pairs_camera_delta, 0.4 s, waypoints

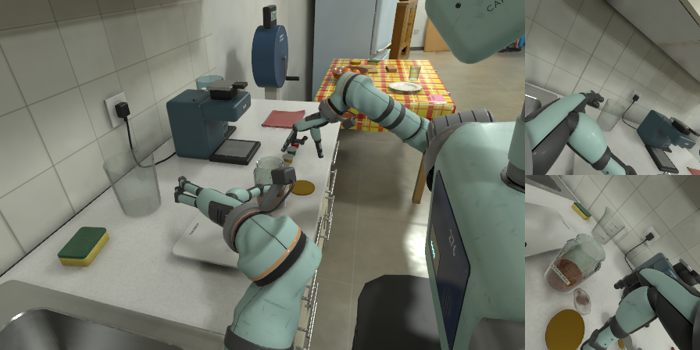R 105 -62 857, -7 84 54, -98 -17 13, 61, tips 13 -11 103, 13 89 104, 5 37 63. L -57 13 521, 12 -34 93, 99 6 -11, 81, tips 12 31 89, 18 -110 90, 3 -111 91. Camera 517, -5 -85 -52

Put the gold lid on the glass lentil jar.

R: position x=+1 y=+0 z=-1 rotation rx=+0.0 ry=+0.0 rz=+0.1 grip=-1 thumb thumb_x=+0 thumb_y=+0 thumb_z=+0 index index_x=+1 index_y=+0 index_z=+0 middle middle_x=+0 middle_y=+0 middle_z=+1 | L: position x=+13 y=+6 z=+18 rotation rx=-11.3 ry=-5.2 rz=+17.4 thumb thumb_x=+0 thumb_y=+0 thumb_z=+0 index index_x=+0 index_y=+0 index_z=-1 middle middle_x=+0 middle_y=+0 middle_z=+0
